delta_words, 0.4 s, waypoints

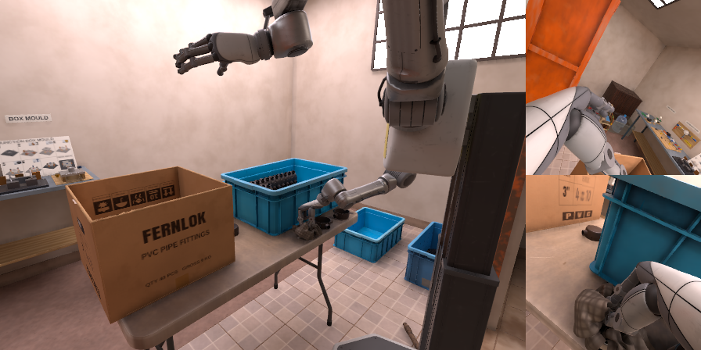R 188 563 1115, -15 97 -21, -80 0 59, 0, tips 16 39 135, 27 52 135, 7 53 136, -11 47 60. L -151 -94 697, -73 37 58, 65 8 76, 104, tips 9 10 133, 25 -112 135, 7 -113 135, -11 -113 131. Base. Camera 612, 0 26 96, 100 1 0

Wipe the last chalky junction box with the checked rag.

R right 1 down 24 tipaway 0t502521493i495491496m498489494r500500499 L right 0 B500500500
